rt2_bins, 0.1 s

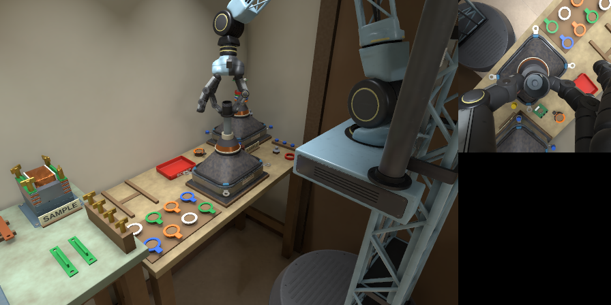R 502 177 299, -24 26 -94, 69 72 2, 30, tips 0 -27 175, 30 95 176, 0 27 178, -30 95 176. Camera -208 834 646, 64 -60 -48, -69 -73 -1

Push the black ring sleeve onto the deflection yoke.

0 128 128 118 128 128 128 229 128 128 128 128 128 128 128 128 128 128 128 128
